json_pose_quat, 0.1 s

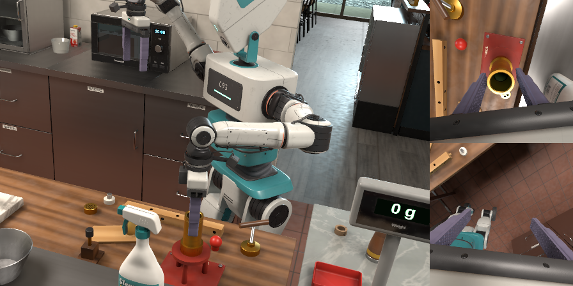R 365 -246 404, 0 0 -100, 0 -100 0, 128. L 501 411 172, 0 0 -100, 53 85 0, 62. Camera 1078 1268 885, -53 -73 -42, -83 55 9
{"right": {"position": [0.365, -0.246, 0.404], "rotation": [0.000, -1.000, 0.001, 0.000], "gripper": 0.128}, "left": {"position": [0.501, 0.411, 0.172], "rotation": [0.001, -0.275, -0.961, 0.000], "gripper": 0.062}}

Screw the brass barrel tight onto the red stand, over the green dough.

{"left": {"rotation": [0.001, -0.229, -0.973, 0.000], "gripper": 0.022}}
